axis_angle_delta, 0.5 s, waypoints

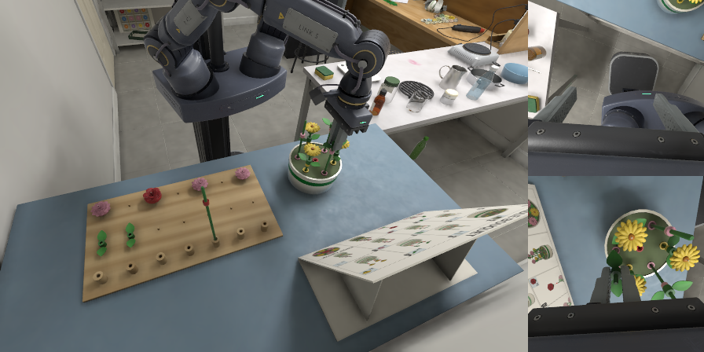R 593 -5 199, 0 0 -100, -96 27 0, 14. L 297 193 350, 0 0 -100, 0 -100 0, 110. Camera 863 -456 632, -49 41 -76, 59 81 6

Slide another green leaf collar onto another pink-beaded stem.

right position: 0.0 0.0 -1.3; rotation: 0.77 -0.59 0.25 0.1; gripper: 3.2
left position: 0.0 0.0 0.0; rotation: 0.67 -0.74 -0.04 0.1
